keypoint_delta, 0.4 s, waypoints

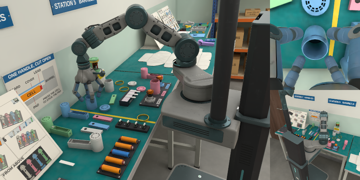R -272 527 1007, 0 100 0, -92 0 -40, 65, tips 0 -42 158, 42 0 157, 0 42 157, -42 0 158. Base. Camera 592, -4 45 89, 100 8 0

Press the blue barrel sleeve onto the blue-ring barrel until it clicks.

R501510500479501492517500508t500509499i490500498m500490498r511500498 B500500500
